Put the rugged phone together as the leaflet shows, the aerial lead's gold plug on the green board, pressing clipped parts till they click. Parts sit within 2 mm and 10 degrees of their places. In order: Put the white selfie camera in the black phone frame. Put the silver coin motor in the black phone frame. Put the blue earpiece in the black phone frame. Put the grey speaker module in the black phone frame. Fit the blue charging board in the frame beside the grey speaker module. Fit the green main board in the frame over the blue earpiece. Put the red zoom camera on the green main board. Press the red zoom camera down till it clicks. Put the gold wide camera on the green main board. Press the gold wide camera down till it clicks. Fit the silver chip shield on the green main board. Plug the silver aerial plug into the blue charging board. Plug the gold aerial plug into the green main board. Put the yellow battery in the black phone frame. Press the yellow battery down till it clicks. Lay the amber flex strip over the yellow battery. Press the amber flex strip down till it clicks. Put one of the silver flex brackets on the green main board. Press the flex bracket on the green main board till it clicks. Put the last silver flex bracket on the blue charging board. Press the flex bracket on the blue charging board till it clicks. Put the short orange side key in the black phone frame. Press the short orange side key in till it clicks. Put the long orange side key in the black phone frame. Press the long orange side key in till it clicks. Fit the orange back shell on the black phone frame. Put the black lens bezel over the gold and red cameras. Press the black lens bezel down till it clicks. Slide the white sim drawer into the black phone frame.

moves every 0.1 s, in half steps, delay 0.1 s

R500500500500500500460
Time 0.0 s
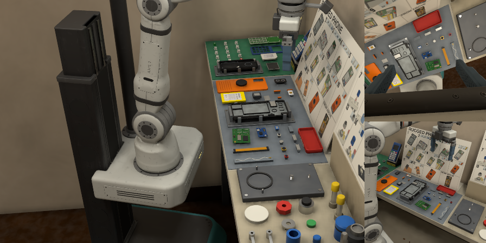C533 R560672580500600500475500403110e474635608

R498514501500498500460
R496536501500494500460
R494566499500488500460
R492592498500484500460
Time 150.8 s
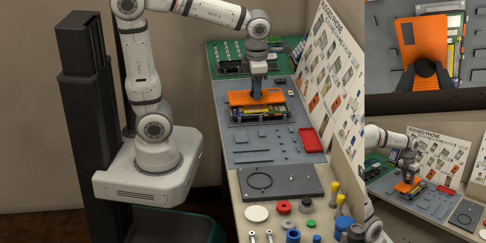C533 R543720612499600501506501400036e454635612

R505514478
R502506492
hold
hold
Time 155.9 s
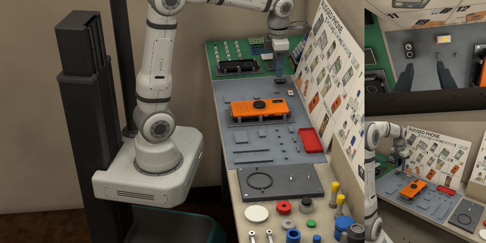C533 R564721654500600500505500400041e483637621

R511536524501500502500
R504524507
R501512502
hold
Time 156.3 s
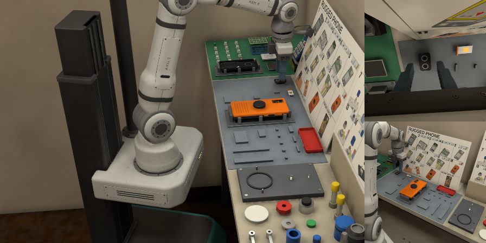C533 R567727659499600500505500400041e486638623

hold
hold
hold
R500510500500500500491
R500520500
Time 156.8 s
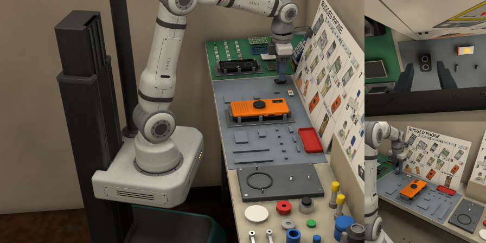C533 R566728659499600500505500400041e487638623

R500520500
R500514500
R500508500
hold
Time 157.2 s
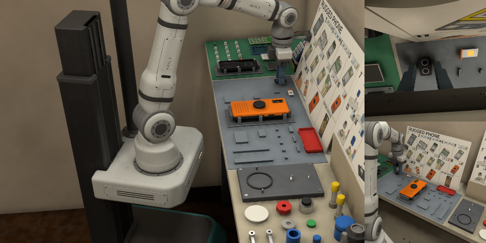C533 R566732659499600500505500400032e488639623

hold
hold
hold
R500500500500500500487
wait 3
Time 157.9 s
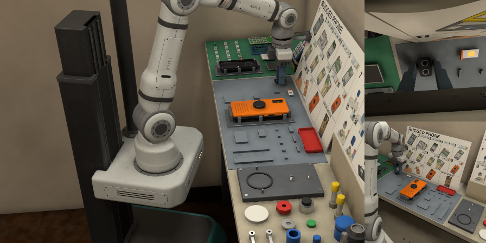C533 R566732659499600500505500400024e488639623

hold
hold
R500496500500500500494
R500488500
R498478494
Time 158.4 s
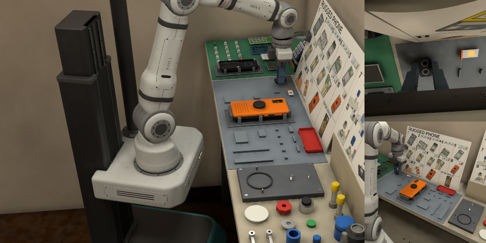C533 R566731659499600500505500400023e487639623

R496466483
R493460459
R487462432
R482470411
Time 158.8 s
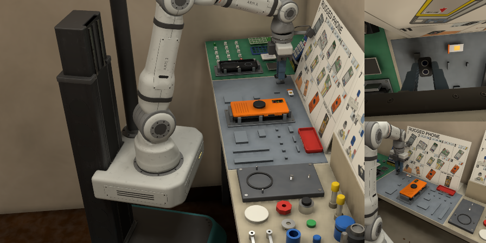C533 R565723651499600500505501400023e482637619

R481480402
R481488398
R481494398
R482498404497498499500
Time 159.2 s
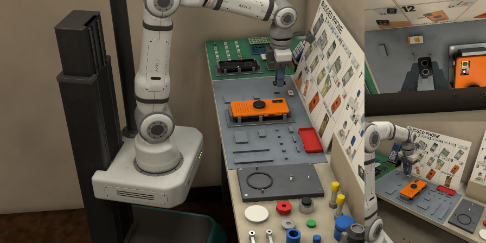C533 R561720629499600501505501400023e473635614

R485502414
R486508435
R493514459
R497512481
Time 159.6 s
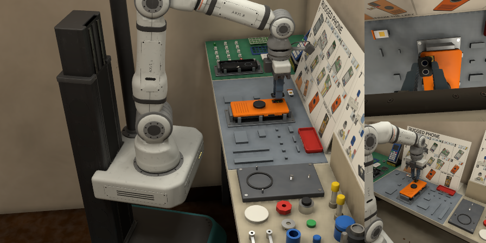C533 R558722615499600500506500400023e469635612

R500506493
hold
hold
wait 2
R500504500
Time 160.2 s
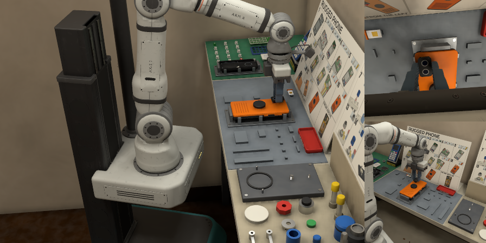C533 R558722614499600500506500400023e470635612

R500508500
R500510500
R500508500
hold
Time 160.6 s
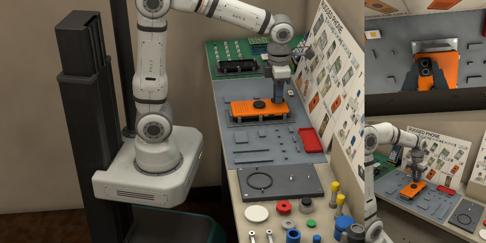C533 R558724614499600500506500400023e470635612

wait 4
R500500500498500501510
R500500500498500501504
hold
R500500500
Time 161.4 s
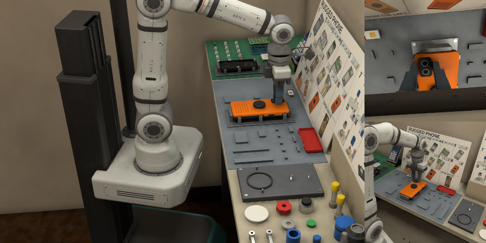C533 R558724614499600499506499400033e471635612

hold
hold
R500494500
R500486500
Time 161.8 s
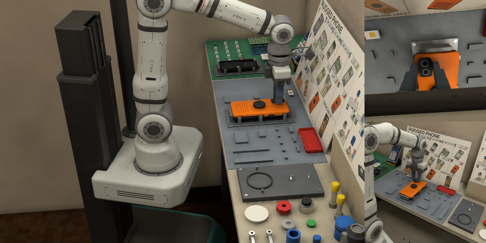C533 R558724614499600499506499400027e471635612

R499484506503500501500
R498490518504500499500
R498498523
R499506520502500499500
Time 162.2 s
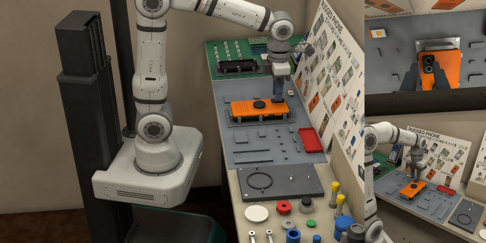C533 R558722617499600501506501400027e469635612

R499508513
R499508506
R499508503
R500512500
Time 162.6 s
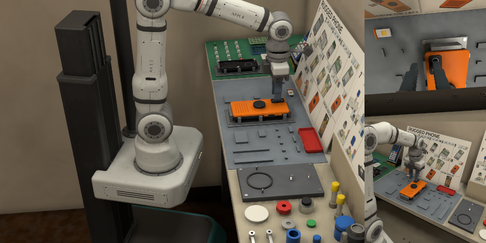C533 R558724619499600501506501400027e470635612

R500514500
R500518500
R500518500
R500518500
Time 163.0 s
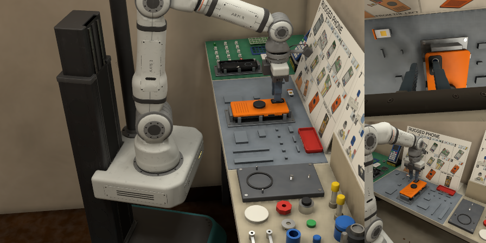C533 R558724619500600500506500400027e470635612

R500514500
R500510500
R500506500501500502500
R500502500
R500502500500500500500
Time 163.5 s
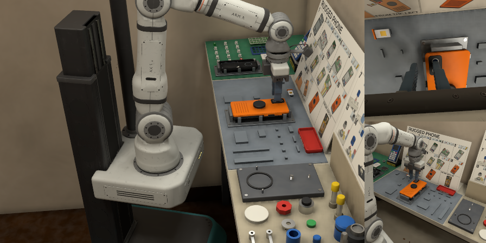C533 R558724619499600500506500400027e470635612

hold
hold
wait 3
R500492500500500500486
R502484503
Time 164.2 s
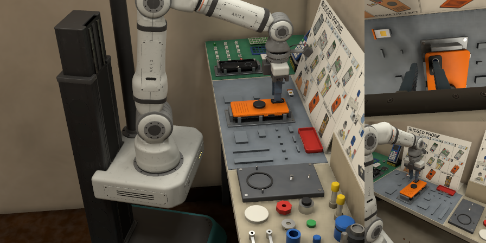C533 R558723619500600500506500400026e470635612

R511480521
R526484543
R540494569
R548504584
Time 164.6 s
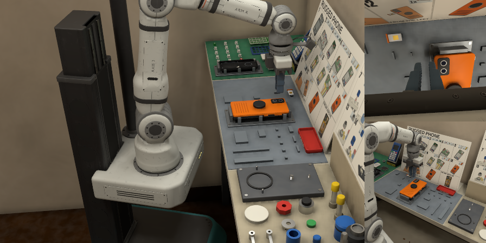C533 R563720628500600500506500400013e474635614

R546516585
R539526570
R524530544
R511528521
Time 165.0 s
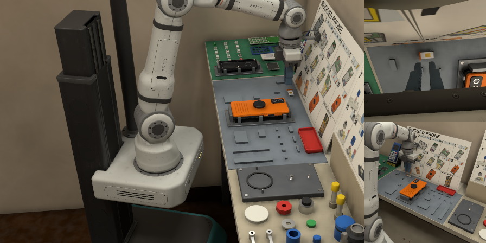C533 R571725642499600499506499400013e486638618

R503518505
R501506502
hold
hold
R500500500
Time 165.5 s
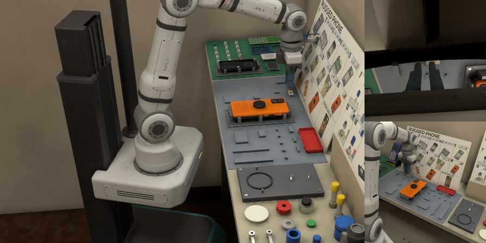C533 R571727643500600500506500400013e487638619

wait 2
R500510500
R500520500500502500500
R500522500
R500516500
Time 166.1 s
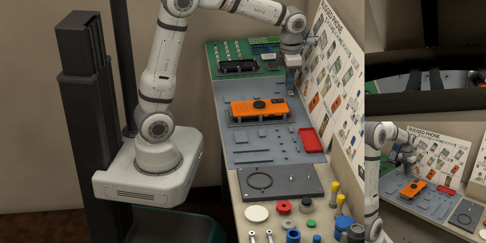C533 R571731643500600500505500400013e488638619

R500508500
hold
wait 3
R500500500500500500487
hold
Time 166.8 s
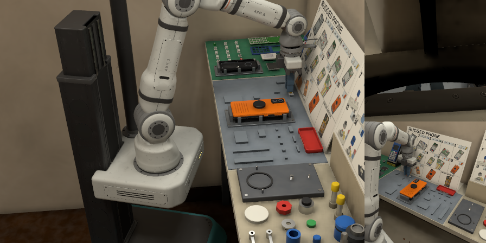C533 R571732643500600500505500400013e488638619

hold
hold
R499496498
R499488498
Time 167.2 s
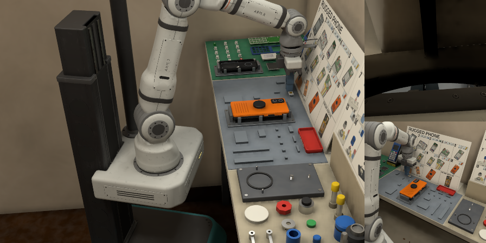C533 R571732643500600500505500400002e488638619

R494478494
R485470488
R465470473
R443474453
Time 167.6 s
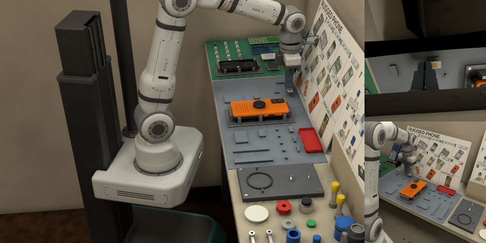C533 R569727641500600500505500400002e482637617

R434484443
R438496445
R453508457
R471514474
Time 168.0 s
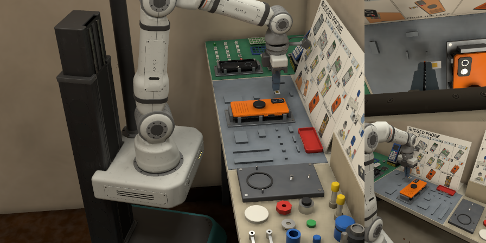C533 R556724630500600500505500400002e469635613

R485514488
hold
hold
hold
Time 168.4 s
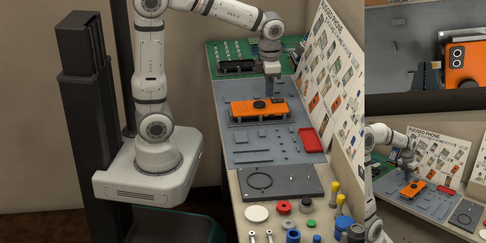C533 R553726628500600500505500400002e467635613

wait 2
R501500494
R501500490501500502500
R501500487
R501500487
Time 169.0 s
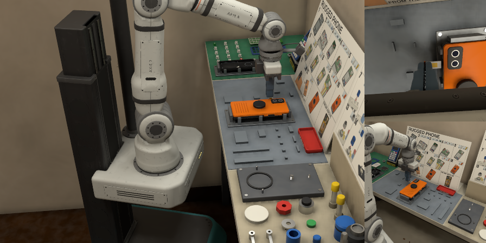C533 R554727626499600501505501400002e468635613

R501500487
R501500487
R501500487
R501500490
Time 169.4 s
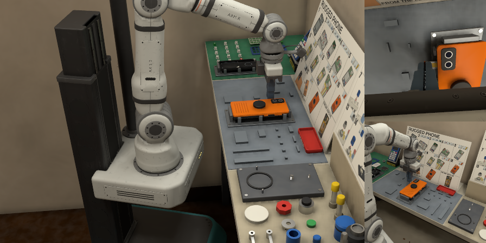C533 R554727623499600501505501400002e468635612

R500500493
hold
hold
hold
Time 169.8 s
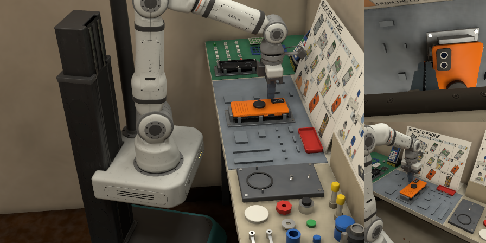C533 R554727622499600500505501400002e468635612

hold
R500498500500500500510
R500498500500500500507
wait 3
R502496499
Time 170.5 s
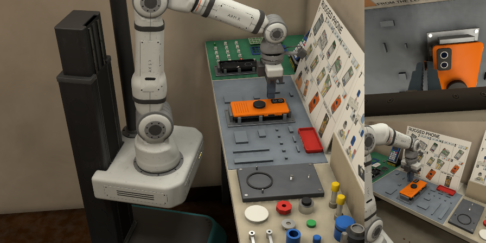C533 R554726622499600501505501400007e468635612

R502492503499500498500
R501494509
R500496514
R499500520
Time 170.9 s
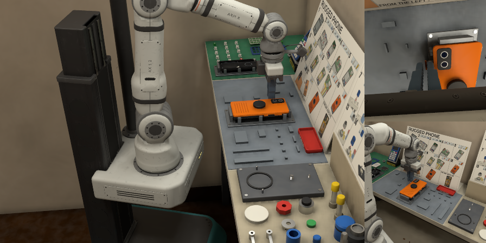C533 R554725623500600500505500400007e467635612

R498502518
R499502513
R500504507
R501506504
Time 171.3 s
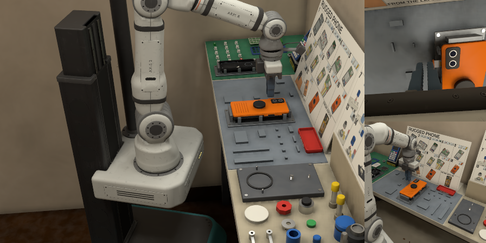C533 R554726627500600500505500400007e468635613

R501506497
R501502490
R500500486
R501500483
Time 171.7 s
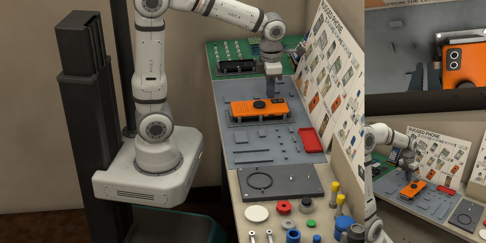C533 R554727626500600500505500400007e468635613

R501500483
R500500486
R501500490
R500500493
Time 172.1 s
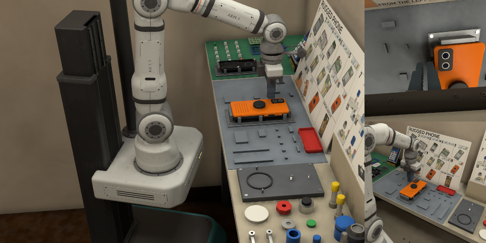C533 R554727622500600500505500400007e468635612

R501500494
hold
hold
hold
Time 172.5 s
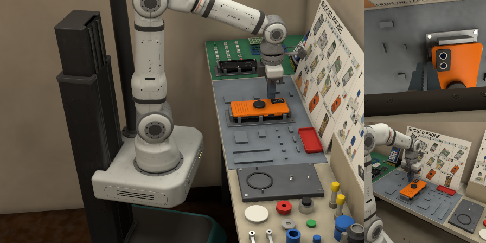C533 R554727622500600501505501400006e468635612

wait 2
R500490507
R498480516
R495468518
R492464513
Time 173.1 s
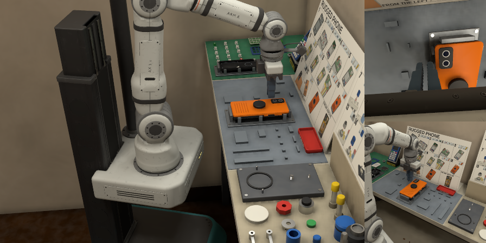C533 R554723624500600500505500400007e466635612

R491470508
R490480507
hold
hold
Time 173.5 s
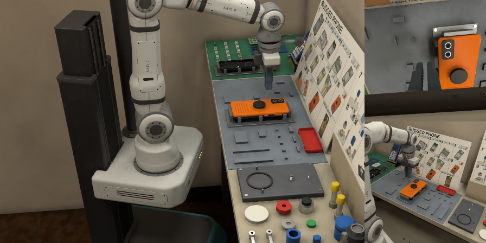C533 R552718626500600500505500400007e463635612

hold
hold
R491470508500500500540
R484440513500500500540
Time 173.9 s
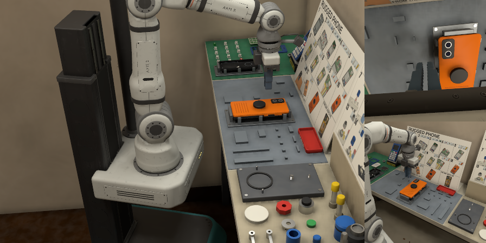C533 R552716626499600500505500400007e462635612

R480432513500500500540
R483442511500500500540
R488454510500500500540
R491466508501500502540
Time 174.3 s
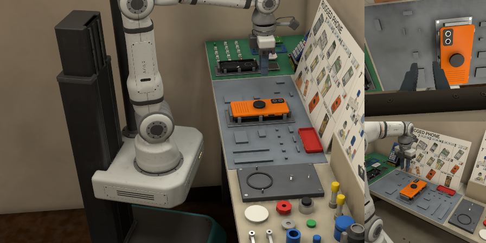C533 R548704629500600500506500400035e457635611

R496484505501500502540
R498494501500500500540
R499498498500500500540
R500500500500500500540
